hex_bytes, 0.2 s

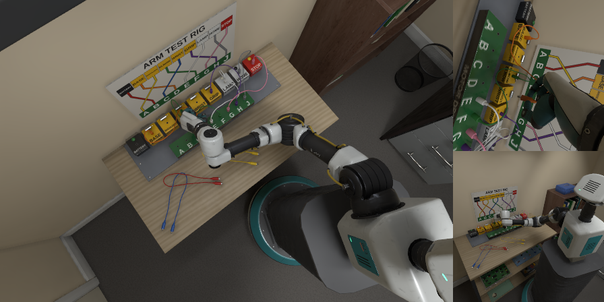R -106 933 332, 18 61 77, -98 18 8, 1, tips 18 34 106, 19 56 108, 7 45 63, -10 43 56, -22 42 51. Base. Camera 1096, 1 98 19, 100 -1 0

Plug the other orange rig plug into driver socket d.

9207E886E7126C99B1FFF800800800800800800800800800800800800800800800800800800
